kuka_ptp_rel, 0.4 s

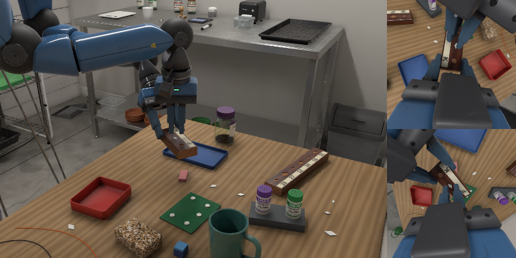R joints -22 17 80 1 -98 -70, 509 -42 156, -1 2 -100, 100 4 -1, 14. L joints -13 -3 86 42 -55 -64, 488 0 123, 37 -64 -67, -87 -50 0, 49. Torso joints 845. Base. Camera 593 -867 561, -5 89 -44, 100 5 1

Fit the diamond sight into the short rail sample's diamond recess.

R: PTP_REL {A1 2.76, A2 -3.41, A3 8.15, A4 -0.02, A5 -4.79, A6 -2.67}
L: PTP_REL {A1 0.99, A2 -1.22, A3 0.34, A4 -0.88, A5 2.51, A6 2.04}
L: GRIP(39.3)
